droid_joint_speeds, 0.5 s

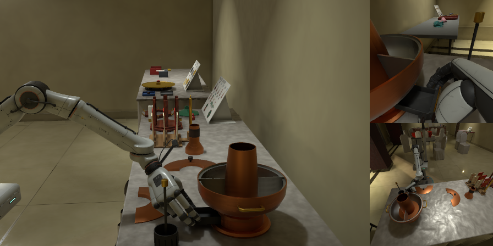R joints -9 49 77 -82 49 142, 890 -10 43, 61 6 -79, 11 -99 1, 64, tips 21 22 177, 33 107 178, 9 107 178, -14 61 79, -31 59 72. Torso joints 410. Base. Camera 930 -1159 688, -5 96 -27, 100 5 -1

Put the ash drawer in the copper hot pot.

[0.00, 0.17, -0.28, 0.03, 0.05, -0.07, 0.64, 0.000, 0.000, 0.000, 0.000, 0.000, 0.000, 0.000, 0.000, 0.000, 0.000, 0.000, 0.000, 0.000, 0.000, 0.000, 0.000, 0.000, 0.000, 0.000]
